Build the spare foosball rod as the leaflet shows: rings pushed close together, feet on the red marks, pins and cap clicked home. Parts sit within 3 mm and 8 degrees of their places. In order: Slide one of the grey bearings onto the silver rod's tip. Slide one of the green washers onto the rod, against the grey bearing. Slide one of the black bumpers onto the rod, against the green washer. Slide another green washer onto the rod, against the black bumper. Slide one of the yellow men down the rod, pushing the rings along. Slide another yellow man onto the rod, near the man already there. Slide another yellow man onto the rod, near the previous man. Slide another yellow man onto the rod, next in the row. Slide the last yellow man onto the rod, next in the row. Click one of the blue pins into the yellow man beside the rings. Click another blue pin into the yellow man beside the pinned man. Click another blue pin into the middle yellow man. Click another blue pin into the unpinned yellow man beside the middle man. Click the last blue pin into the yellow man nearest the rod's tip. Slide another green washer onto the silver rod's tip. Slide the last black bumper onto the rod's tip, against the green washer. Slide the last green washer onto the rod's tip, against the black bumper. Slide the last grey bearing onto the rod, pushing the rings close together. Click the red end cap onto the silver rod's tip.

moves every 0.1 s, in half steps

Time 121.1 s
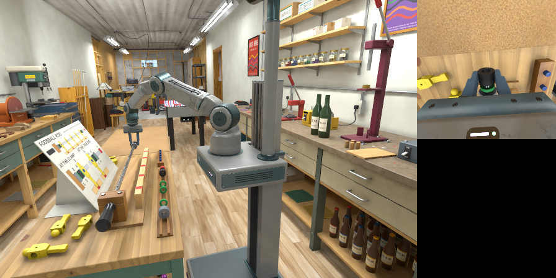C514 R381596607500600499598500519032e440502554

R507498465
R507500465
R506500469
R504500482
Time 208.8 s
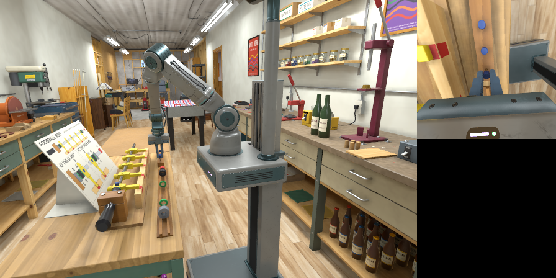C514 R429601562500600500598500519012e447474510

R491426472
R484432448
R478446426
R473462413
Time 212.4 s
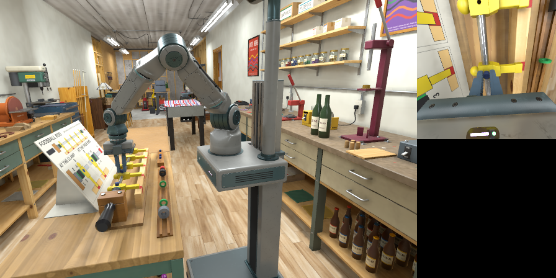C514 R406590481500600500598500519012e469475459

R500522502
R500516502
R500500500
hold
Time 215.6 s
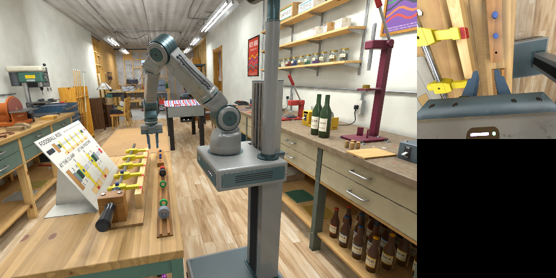C514 R423587559500600500598500519030e454468500

R525526601
R520534582
R512540551
R505532524
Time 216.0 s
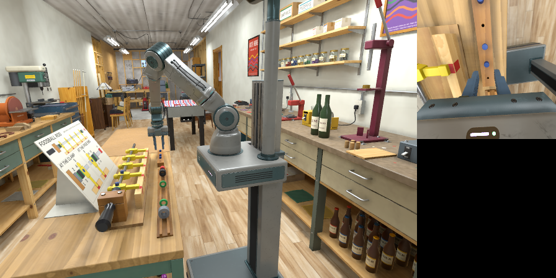C514 R427595574501600500598500519030e447474514

R503516507
R500502502
hold
hold
hold
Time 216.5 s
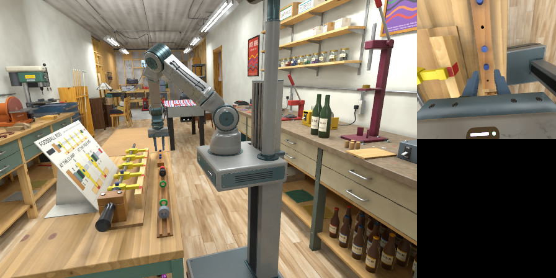C514 R427596574500600500598500519030e446475516

R500514498
R500530498
R500540500500498500500
R500540500
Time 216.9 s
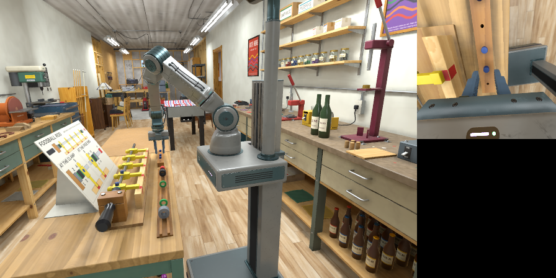C514 R427601574500600500598500520030e444477518

R500534498e482522507
R500528498e485520505
R500516500
hold
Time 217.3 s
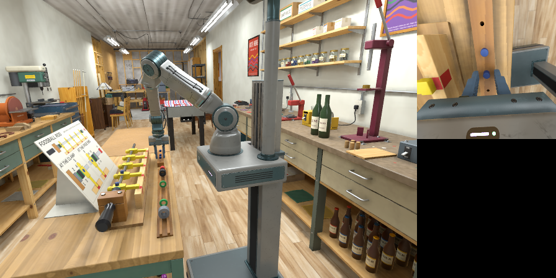C514 R426607574500600500598500520030e441481519

hold
R500498498500500500470
hold
R500500500
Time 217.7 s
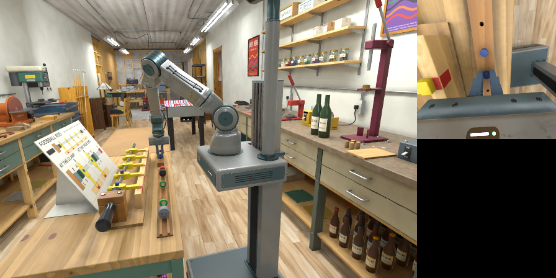C514 R427607574500600500598500520012e441481519

hold
R500496500
R500476500
R498454498
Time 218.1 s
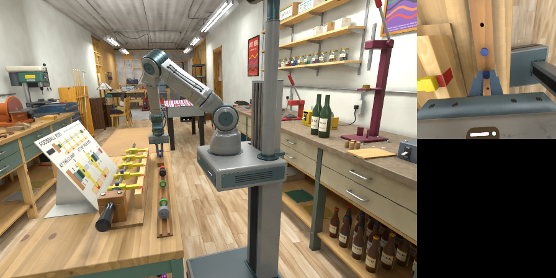C514 R426604574500600500598500520012e442480519

R496432491
R490420478
R481424453
R469438429
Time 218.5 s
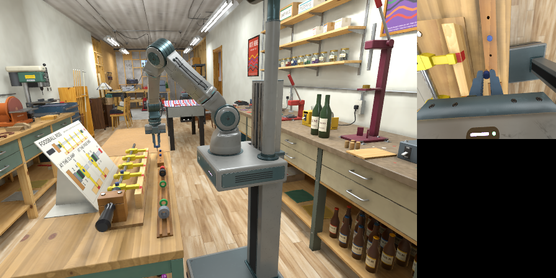C514 R423588566500600500598500520012e450471509

R462456413
R458470406
R457478402e522496429
R457482400
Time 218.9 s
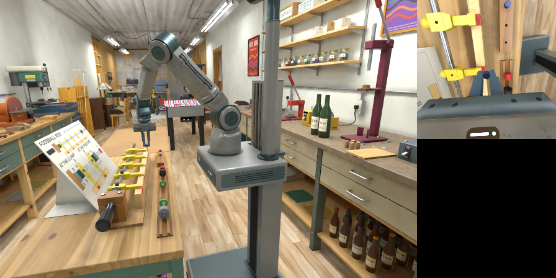C514 R415581546501600501598499520012e456467494

R457486400
R457486402
R457488402
R458492402
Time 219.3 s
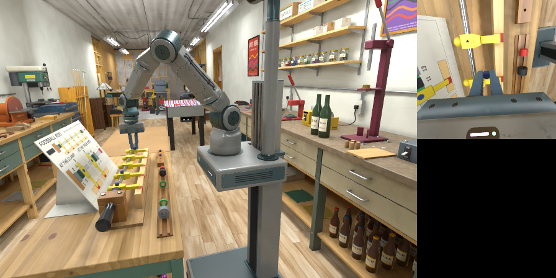C514 R407578527501600501598499520012e461468481

R463504411
R467516428
R480526457e489522475
R491530482e486518487
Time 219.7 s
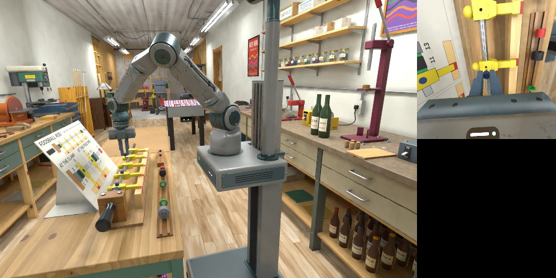C514 R400582511501600501598499520012e461472473

R499522496e491510496
Re496504499
hold
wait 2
R500504502
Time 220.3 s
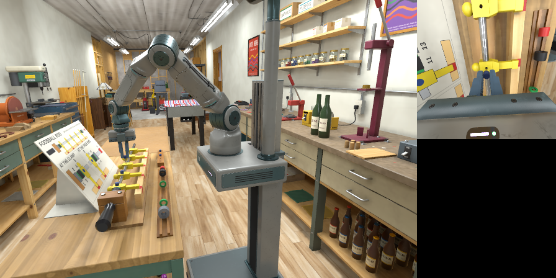C514 R400584511501600500598499520012e459473473

R502508502
R502510500
R500510500
R500510500
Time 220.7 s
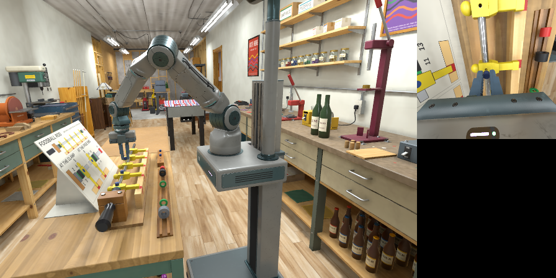C514 R400586511501600500598499520012e458474473

R500512500
R500512500
R500512500
R500514500
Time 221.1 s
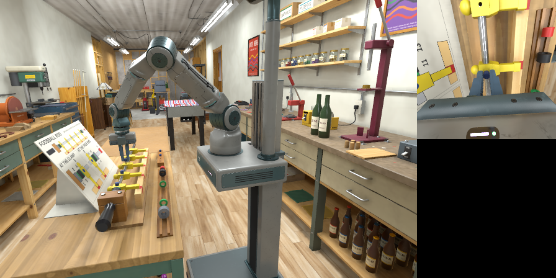C514 R400588511500600500598500520012e457475473

R500516500
R502514500
R500516500
R500520500
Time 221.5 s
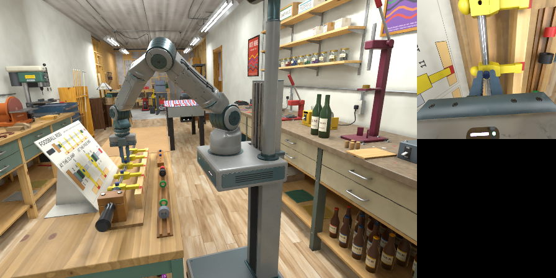C514 R400590511500600500598500520012e456476473

R500522500500500500500
R500516500
R500500500
hold
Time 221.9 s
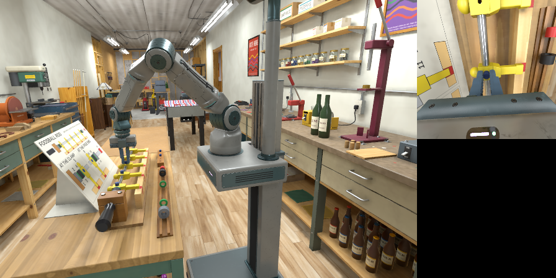C514 R400591511500600500598500520012e456476473

hold
hold
hold
hold
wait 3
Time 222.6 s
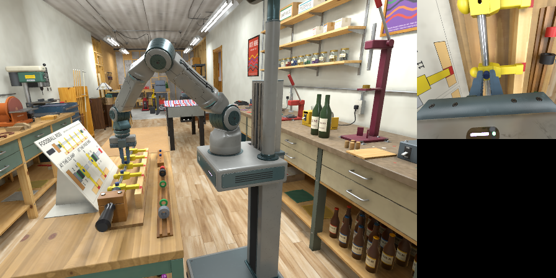C514 R400591511500600500598500520012e456476473

R500500500500500500514
hold
hold
hold
R502488502
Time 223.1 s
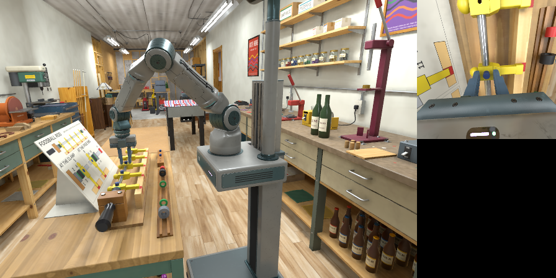C514 R400591511500600500598500520026e456476473

R502468502
R506450511500500500504
R511442529
R516448550
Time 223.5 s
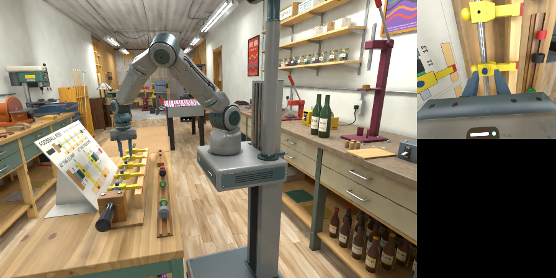C514 R401581514500600500598500520030e461471475

R524464572
R529482589
R532498594
R532508594e479500545
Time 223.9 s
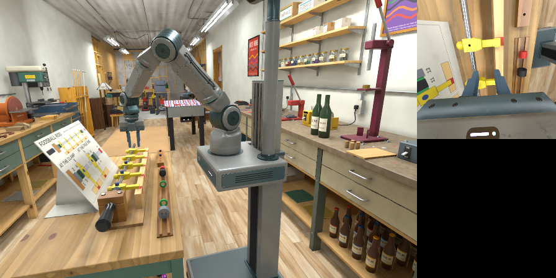C514 R407577532500600500598500520030e461467485

R532512594
R532512594
R534510597
R534512597
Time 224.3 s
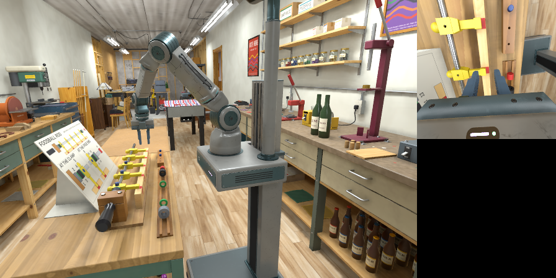C514 R414579552500600500598500520030e456467497

R532512594
R530516594
R531522592500500498500
R530534586e468530559
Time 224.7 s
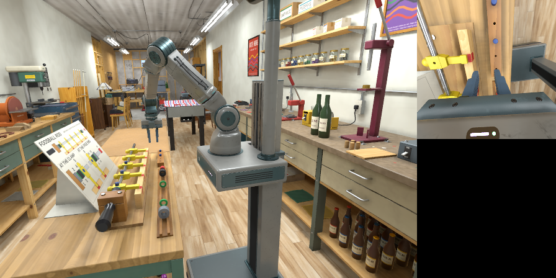C514 R421583573501600500598499520030e450470511

R524548572e468536559
R518554553e473534552
R511550529e479530535
R506536511
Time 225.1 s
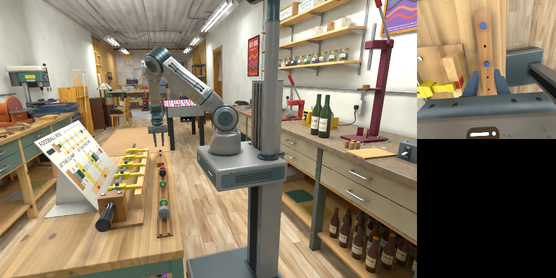C514 R424594585501600500598499520030e444478522

hold
R500502500
hold
hold
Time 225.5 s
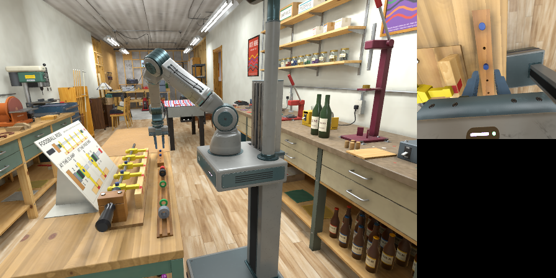C514 R425596585501600500598499520030e443479522

R498514500500502500500
R498530500
R498538500
R500538500500500502500
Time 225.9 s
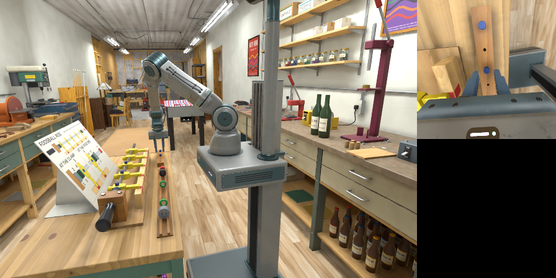C514 R424602585501600500598499519030e441482524

R500534500
R500528500
R500516500
hold
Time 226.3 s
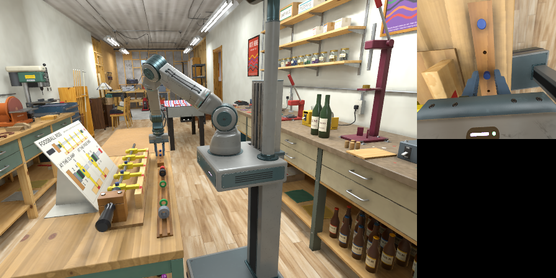C514 R424607585500600500598500519030e440485527

R500500498
R500500498500500500470
hold
hold
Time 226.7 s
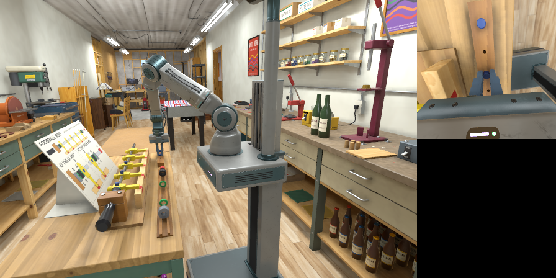C514 R424607585500600500598500519013e440485527

hold
R500496500
R500478500
R498454500
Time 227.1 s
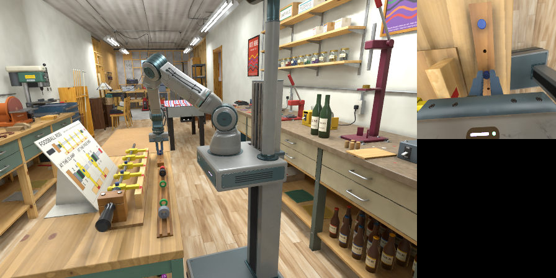C514 R424604585500600500598500519012e441483526

R495434493
R487422481e524462454
R473424460
R459434441
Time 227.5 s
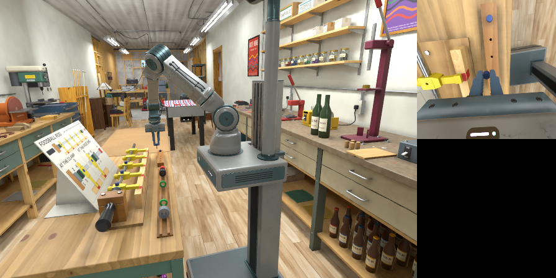C514 R420588579500600500598500519012e446475517

R449450427
R443464419
R440476414
R440480412
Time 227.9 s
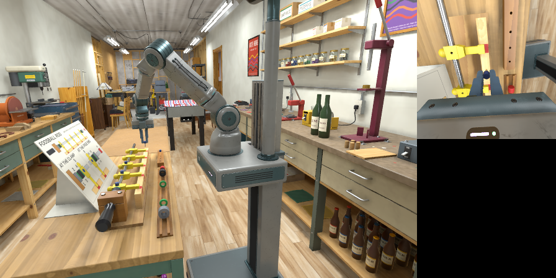C514 R408580561500600500598500519012e449472503

R440484412
R442490415e501510445
R448502424e495516454
R457514440e491518465
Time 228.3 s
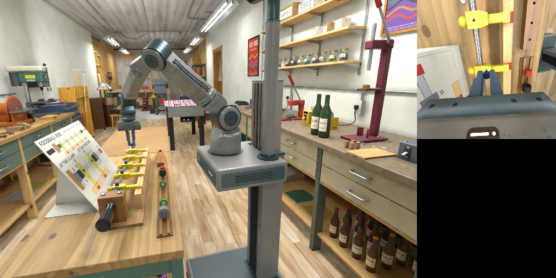C514 R396579543500600500598500519012e449474492

R475524464
R491530486
R496520497
R500508500
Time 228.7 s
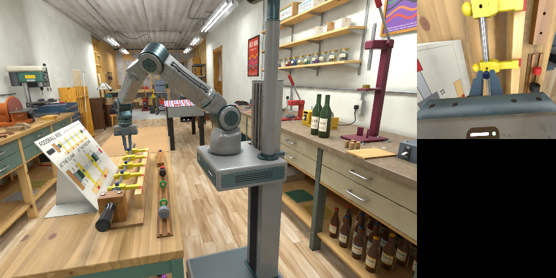C514 R394584540500600500598500519012e447477490

hold
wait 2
R502502500
R502506498
R502508498
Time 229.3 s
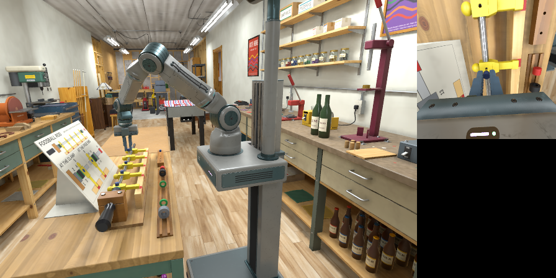C514 R394585540500600500598500519012e447478490

R502510500
R500512502
R500512502
R500510500
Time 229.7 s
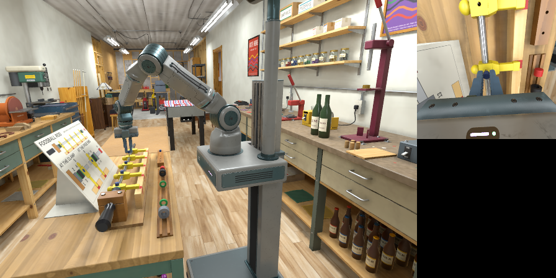C514 R394587540500600500598500519012e446479490

R502512498
R502514498
R502516498
R502514498
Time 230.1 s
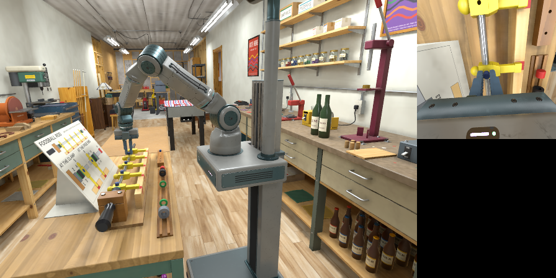C514 R394589540500600500598500519012e445479490

R502514498
R502518498
R502522498
R502522498
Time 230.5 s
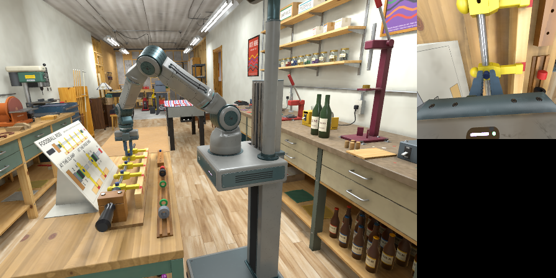C514 R394591540499600500598501519013e444480491

R500500500500500500500
hold
hold
hold
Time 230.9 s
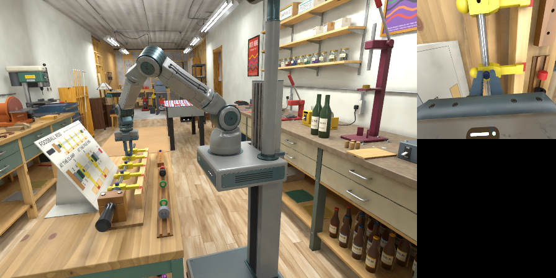C514 R394591540499600500598501519012e444480491

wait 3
R500500498
hold
hold
R502500498500500498514
hold
R500500500
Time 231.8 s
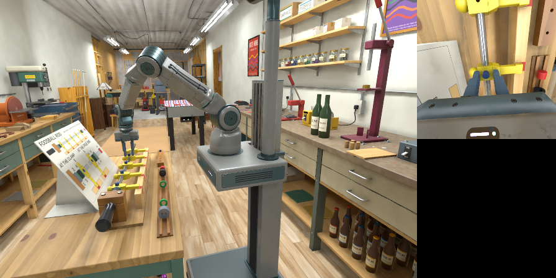C514 R394591540500600501598500519026e444480490

hold
R500488502
R502468502
R506450511500500502504
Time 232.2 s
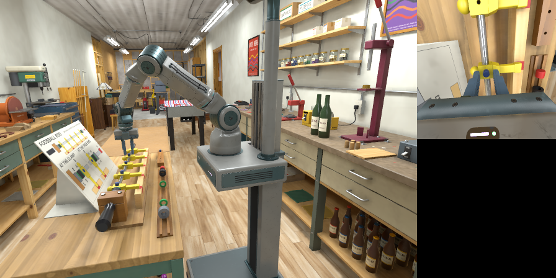C514 R394588540500600500598500519026e446479490

R511444527
R521456549
R528474573500500498500
R534494586
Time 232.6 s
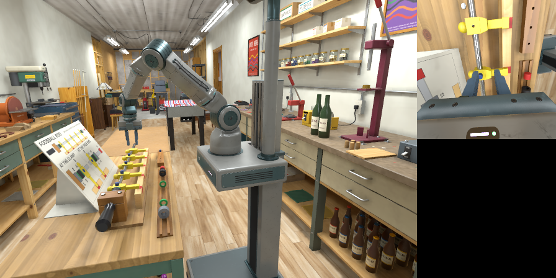C514 R398579550500600500598500519030e449474496

R534510593
R536522593e478514557
R537524591e478518559
R537524591e481520564
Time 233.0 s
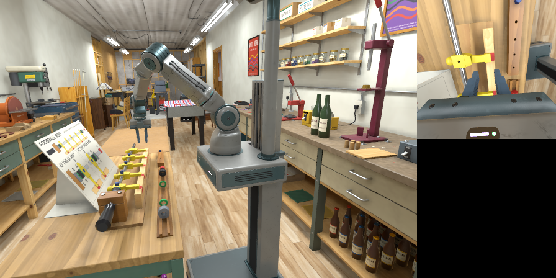C514 R406582570500600500598500519030e445476508

R537524591e483522566
R536524593500498500500
R537526591
R537528589500500500500
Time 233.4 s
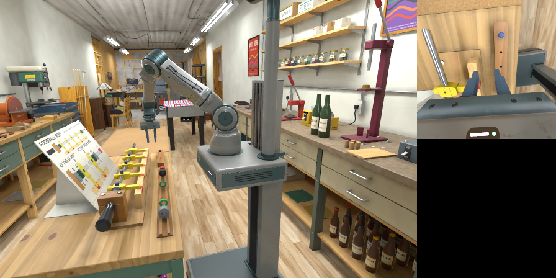C514 R413587588500600500598500520030e442480523

R534530584
R527530571
R519530549
R511522525
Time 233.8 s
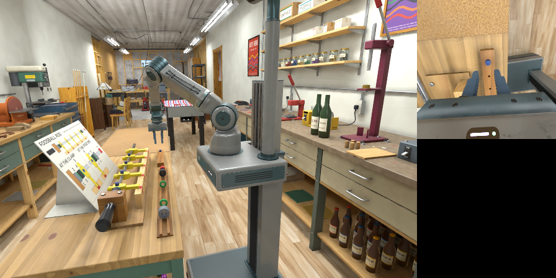C514 R420594606500600500598500520030e441487536

R504510509
hold
hold
R500516500
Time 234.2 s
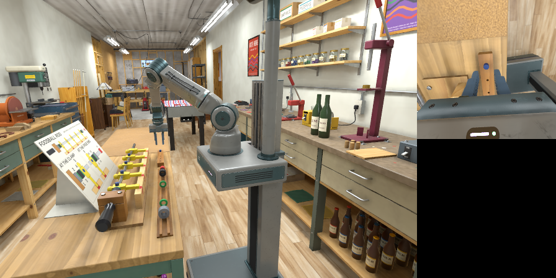C514 R420596607500600500598500520030e440487538

R500530502
R500538502
R500538500
R500534500
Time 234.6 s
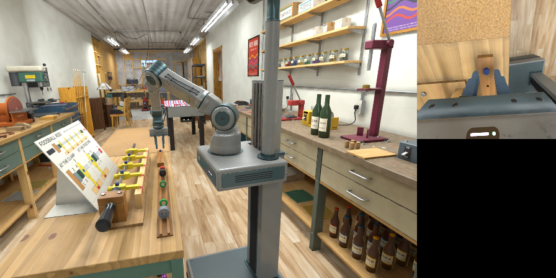C514 R420603607500600500598500520030e439492540

R498528500e487522502
R500516500e490516498
Re496504497
hold
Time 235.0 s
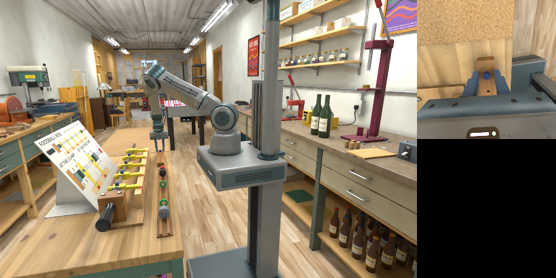C514 R420607607500600500598500520030e437495540

R500500500500500498470
hold
hold
hold
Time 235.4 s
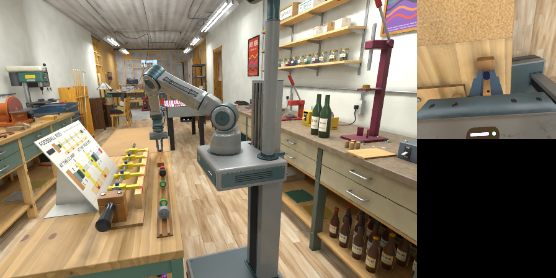C514 R420607607501600500598499520012e437495540

R500496500
R500480500
R500458498
R497436493
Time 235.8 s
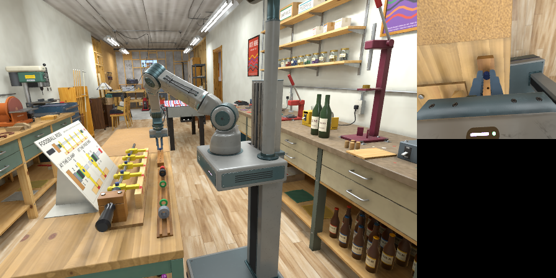C514 R420604607501600500598499520012e438492539

R489426485
R473424470
R458432453
R447446438500500500500
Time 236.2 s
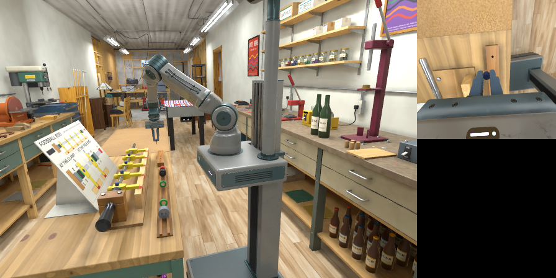C514 R415587601501600500598499520012e441484530

R440460431
R437472428
R435480426
R434484423
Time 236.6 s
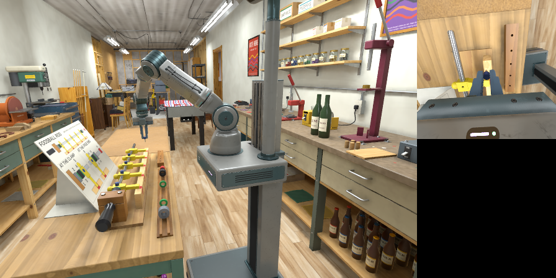C514 R403580587501600500598499520012e441481518

R435490426e491510451
R446502436e488516459
R457514451
R475524473
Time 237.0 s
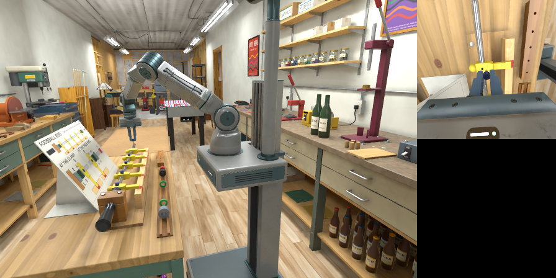C514 R389580571501600500598499520012e439484509

R490528490
R498520498
hold
hold
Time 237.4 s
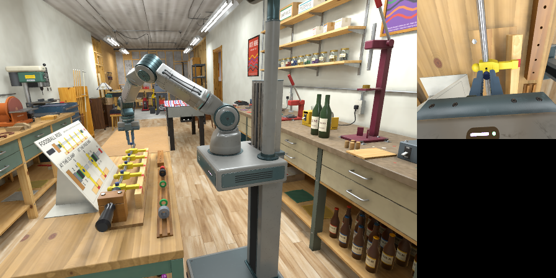C514 R388584570501600500598499520012e437486509

hold
R500500500
R500502500
R500506500
R500510502
